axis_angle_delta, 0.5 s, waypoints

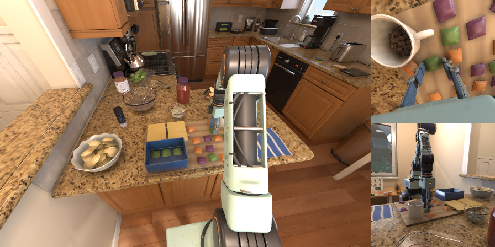R 569 -143 948, 0 0 -100, -100 2 0, 53. Base. Camera 2 122 1554, 72 -12 -68, -16 -99 0

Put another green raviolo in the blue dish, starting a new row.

position: 0.0 0.0 -0.1; rotation: 0.14 0.99 0.01 0.4; gripper: 4.0
base: 0.0 0.0 0.0
